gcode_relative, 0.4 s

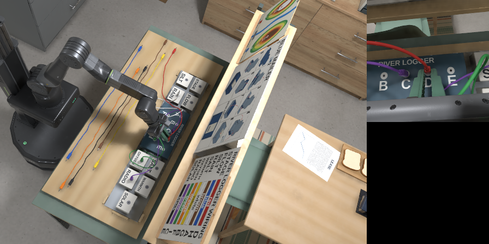R 754 -10 85, 57 -1 -82, -1 -100 0, 11. Base. Camera 859 -644 1667, -4 43 -90, 90 41 16

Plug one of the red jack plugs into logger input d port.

G91 G1 X-1.5 Y0.1 Z-20.9 A0.0 B0.0 C0.0 S0.0
